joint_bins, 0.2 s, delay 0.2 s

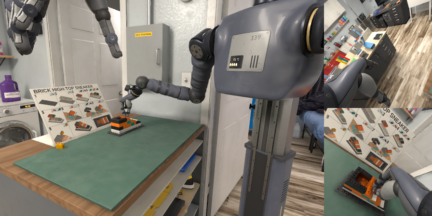R joints -33 30 51 112 23 -74 37, 253 -642 105, 2 -2 -100, 44 -90 3, 0, tips 15 37 125, 23 48 125, 6 50 126, -10 40 66, -21 39 60. L joints 88 21 -65 91 54 -98 60, 605 56 398, 0 0 -100, -100 0 0, 96, tips 15 12 123, 21 -106 124, 4 -106 125, -13 -107 122, -28 -104 102. Torso joints 829. Base. Camera 651 353 371, -54 -82 -21, -84 54 2

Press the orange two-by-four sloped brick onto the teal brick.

128 128 128 128 128 128 128 1 128 129 127 128 128 128 128 127 127 128 128 126 128 128 126 128 128 128 128 128 128 128 255 128 128 128 128 128 128 128 128 128 128 128 128 128 128 128 128 128 128 128
